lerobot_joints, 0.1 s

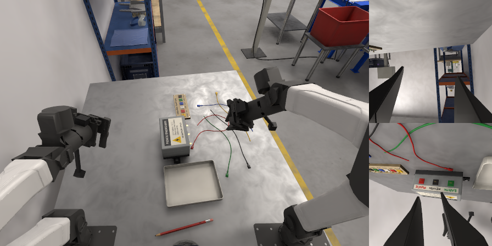R joints 11 -4 118 39 49 -77, 384 -158 114, 21 71 -67, -95 -1 -31, 30. L joints 1 -39 153 4 87 -18, 359 301 113, 88 -6 -47, 20 95 24, 75. Camera -49 0 629, 65 0 -76, -1 -100 -1
{"right_j1.pos": 10.7, "right_j2.pos": -4.2, "right_j3.pos": 118.1, "right_j4.pos": 39.2, "right_j5.pos": 48.7, "right_j6.pos": -77.3, "right_grip.pos": 40, "left_j1.pos": 0.7, "left_j2.pos": -38.6, "left_j3.pos": 152.6, "left_j4.pos": 4.4, "left_j5.pos": 87.2, "left_j6.pos": -17.6, "left_grip.pos": 100}

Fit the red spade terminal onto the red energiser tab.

{"right_j1.pos": 14.3, "right_j2.pos": 6.2, "right_j3.pos": 106.1, "right_j4.pos": 53.0, "right_j5.pos": 47.4, "right_j6.pos": -90.3, "right_grip.pos": 40, "left_j1.pos": 0.7, "left_j2.pos": -38.6, "left_j3.pos": 152.6, "left_j4.pos": 4.4, "left_j5.pos": 87.2, "left_j6.pos": -17.6, "left_grip.pos": 100}
